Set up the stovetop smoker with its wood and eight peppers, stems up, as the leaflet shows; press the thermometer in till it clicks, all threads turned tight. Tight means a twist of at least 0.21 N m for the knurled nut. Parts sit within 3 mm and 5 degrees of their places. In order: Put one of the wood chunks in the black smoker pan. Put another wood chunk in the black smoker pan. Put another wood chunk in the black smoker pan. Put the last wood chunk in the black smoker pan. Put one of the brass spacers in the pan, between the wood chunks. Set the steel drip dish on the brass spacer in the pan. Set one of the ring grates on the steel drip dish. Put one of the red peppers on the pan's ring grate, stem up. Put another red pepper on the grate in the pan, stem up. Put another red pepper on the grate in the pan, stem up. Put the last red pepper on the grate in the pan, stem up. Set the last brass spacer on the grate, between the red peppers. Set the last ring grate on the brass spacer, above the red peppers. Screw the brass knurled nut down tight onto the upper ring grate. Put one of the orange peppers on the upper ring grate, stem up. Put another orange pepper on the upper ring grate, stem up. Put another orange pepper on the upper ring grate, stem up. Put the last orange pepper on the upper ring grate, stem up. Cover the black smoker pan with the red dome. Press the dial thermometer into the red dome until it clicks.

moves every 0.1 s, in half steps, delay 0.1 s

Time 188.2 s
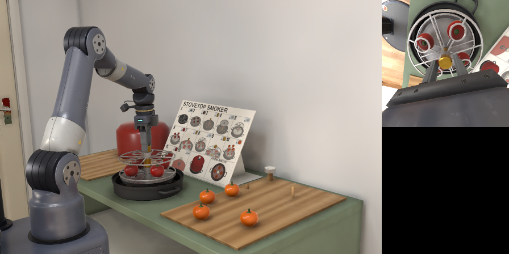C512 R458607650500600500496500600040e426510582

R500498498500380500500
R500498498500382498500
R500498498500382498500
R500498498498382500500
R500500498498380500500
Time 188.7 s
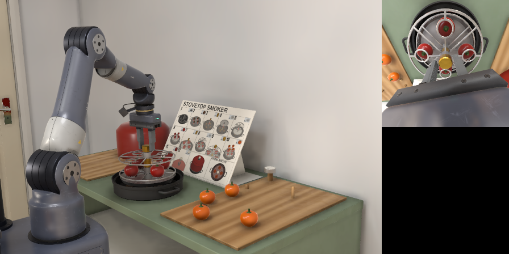C512 R458606651500600500408500540040e426510582

R500500498500380500500
R500498496500382498500
R500498498500380498500
R498498498500382500500
R500498498500380500500
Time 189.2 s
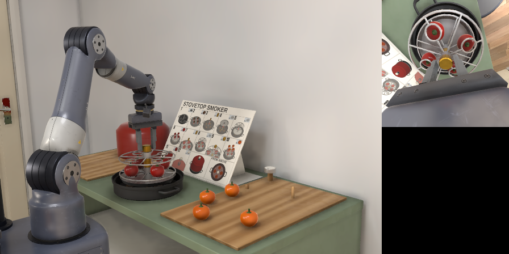C512 R458607651500600500431500428040e426510582

R500498498500384498500
R500500498500404498500
R500500498500436500487
R500498498500490500500
R500498498500540500500
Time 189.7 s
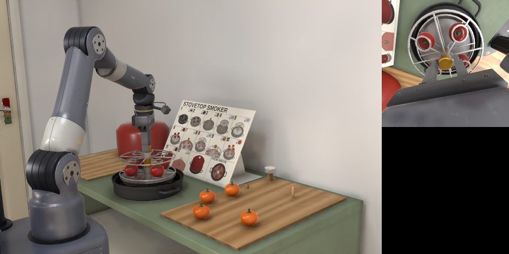C512 R458607651500600500495500400033e426510582

R500498498500580500500
R500498498500606500500
R500498498502616500495
R500498498502618502500
R500498498502618502500
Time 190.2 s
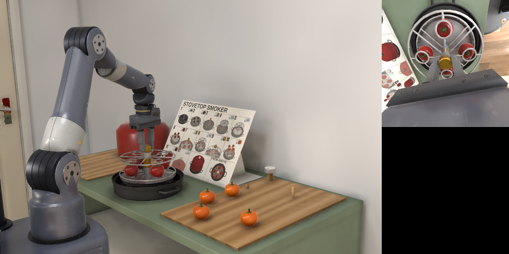C512 R458607650500600500415500448031e426510582

R500498498500620500500
R500498500500620500500
R502498500502620502500
R502498500502618500500
R502498500502620500500
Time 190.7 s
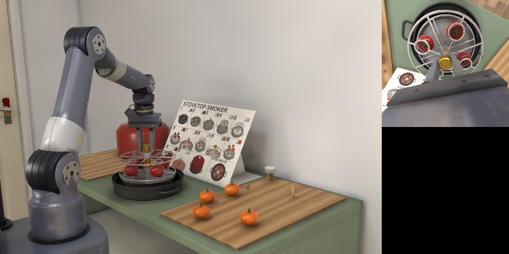C512 R458607650500600499416500554031e426510582

R502498498502620500500
R502498498502618500500
R502498498502618500500
R502498498502620500500
R502498498502620500500
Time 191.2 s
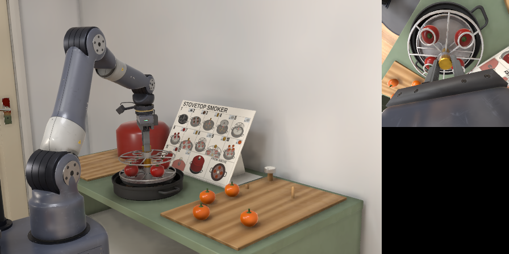C512 R458607651500600499499501600031e426510582

R502498498502622500500
R502498496502620500500
R502498496502618500500
R502498496502618500500
R502498496500616500500
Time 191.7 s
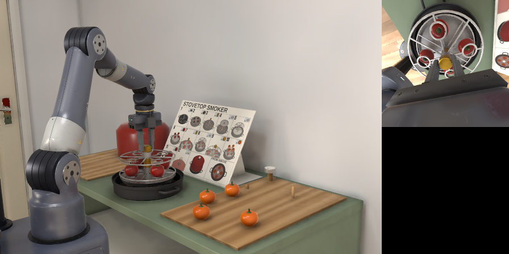C512 R458607651499600500590501544031e426510582

R502498496500596500500
R502498496500568500500
R502498496500536500500
hold
hold
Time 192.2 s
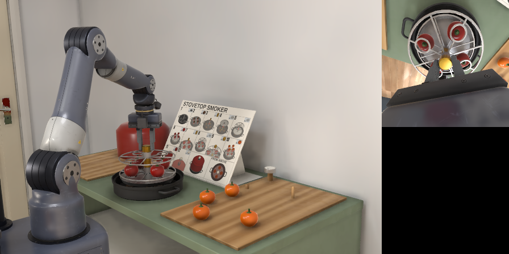C512 R458607651500600500598500481031e426510582

R500498496500476500510
R500498496500446500509
R500498496500414500500
R500498498500392498500
R500500498500384498500
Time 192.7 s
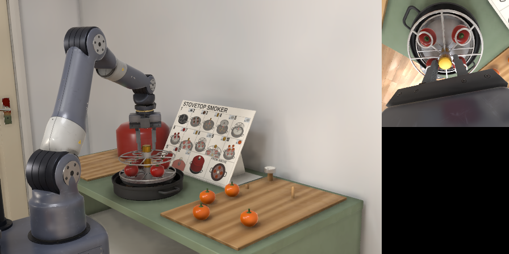C512 R458607651500600500592500539040e426510582

R500500498500384500500
R500498496498380500500
R500498496498380498500
R500498498500380500500
R500498498500380500500
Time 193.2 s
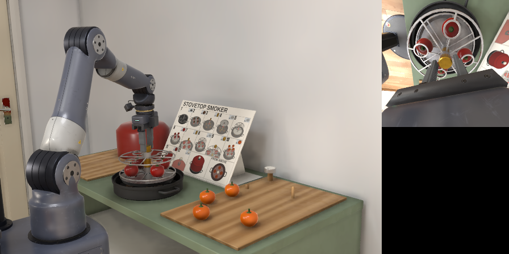C512 R458607650500600500517500599040e426510582

R500500498500382500500
R498500498500382500500
R500498498500380498500
R500498498500384498500
R500498498498382500500
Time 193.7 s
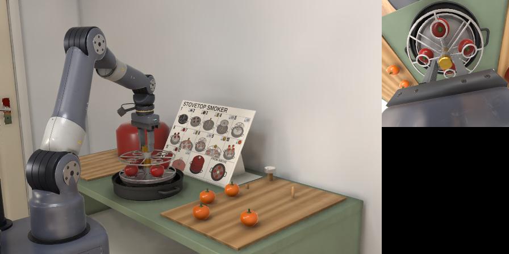C512 R458607650500600500414500550040e426510582

R500500498498380500500
R500500498500380500500
R500498498500382498500
R500498498500382498500
R500498498500380500500
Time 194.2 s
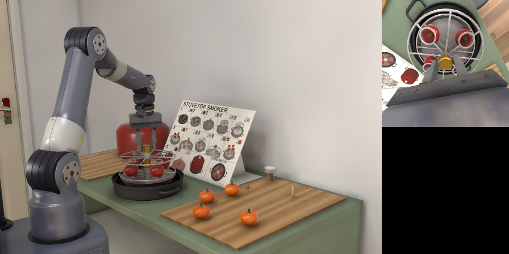C512 R458607651500600500411500454040e426510582

R500498496500380500500
R500498498500386498500
R500498498500404498500
R500500498500438500487
R500500498500488500500
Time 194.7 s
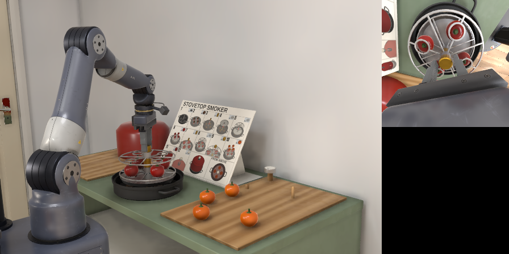C512 R458607651500600500494500400040e426510582

R500498498500538500500
R500498498500580500500
R500498498502606500500
R500498498502618500495
R500498498502618502500
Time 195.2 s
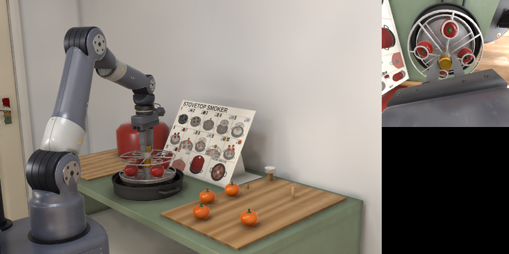C512 R458607650500600500437500423031e426510582

R500498500502620502500
R500498500502620500500
R500498500500618500500
R502498500502618500500
R502498500502618500500
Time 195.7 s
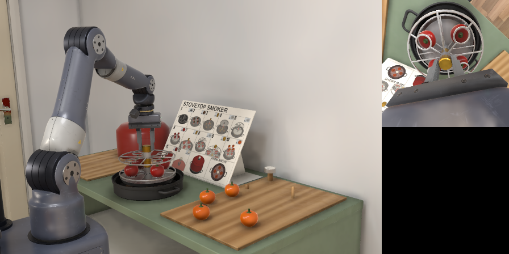C512 R458607650500600500406500534031e426510582

R502498500502618500500
R502498500502618500500
R502498498502618500500
R502498498502618500500
R504498498502620500500
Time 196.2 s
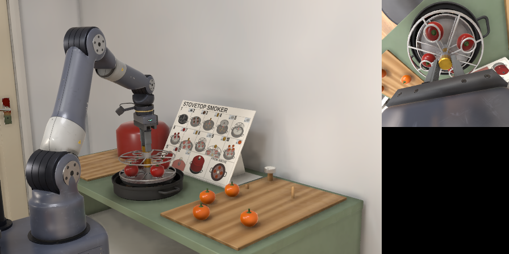C512 R458607650500600499478501597031e426510582

R504498498502620500500
R504498498502620500500
R502498496502620500500
R502498496502618500500
R502498496502618500500
